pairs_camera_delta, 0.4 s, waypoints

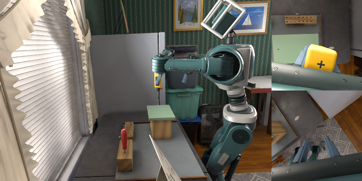R 411 -77 1673, -30 95 11, 38 2 92, 44. L 152 -59 1360, -32 90 31, 26 -23 94, 42. Base. Camera 1351, -4 -97 -23

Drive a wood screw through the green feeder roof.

R: position x=+0 y=+0 z=+0 | L: position x=+1 y=+16 z=+4 rotation rx=-0.2 ry=+0.1 rz=-0.4 grip=-10 | base forward=+0 left=+0 turn_left=+0.0
